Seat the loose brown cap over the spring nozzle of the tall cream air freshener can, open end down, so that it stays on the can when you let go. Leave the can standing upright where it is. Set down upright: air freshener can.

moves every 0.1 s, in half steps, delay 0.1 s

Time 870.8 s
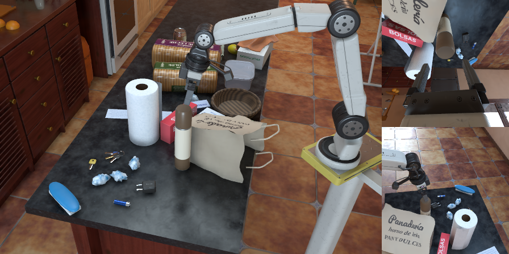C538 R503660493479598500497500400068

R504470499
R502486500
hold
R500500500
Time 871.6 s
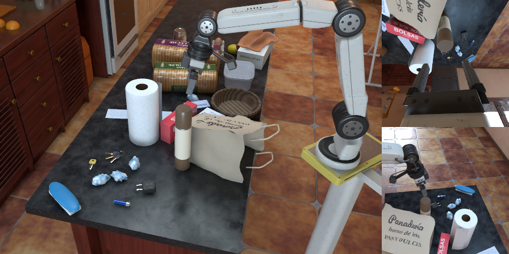C538 R504652493479598500497500400068

hold
hold
hold
hold
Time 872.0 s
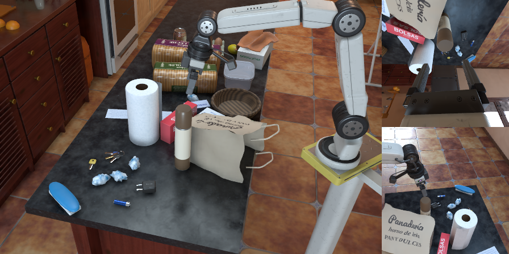C538 R504652493479598500497500400068

done
